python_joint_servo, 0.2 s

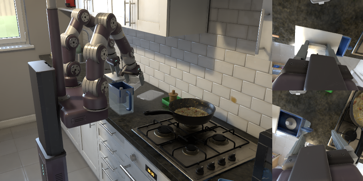R joints -30 6 18 117 0 16 1, 409 16 265, 35 21 -91, 49 -87 -1, 94. L joints 14 3 20 117 5 27 -17, 409 269 254, 24 2 -97, 3 -100 -2, 59. Torso joints 850. Base. Camera -421 -1369 803, 49 80 -35, 85 -52 0
right.servo_j([-0.530, 0.096, 0.309, 2.035, 0.002, 0.276, 0.012])
right.gripper.move(0.094)
left.servo_j([0.248, 0.045, 0.353, 2.036, 0.080, 0.466, -0.288])
left.gripper.move(0.059)
torso.move(0.850)
base.move(0.000, 0.000, 0.000)

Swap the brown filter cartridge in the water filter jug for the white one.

right.servo_j([-0.451, 0.079, 0.300, 2.043, -0.039, 0.329, 0.053])
left.servo_j([0.077, 0.032, 0.360, 2.061, 0.027, 0.447, -0.092])
left.gripper.move(0.049)
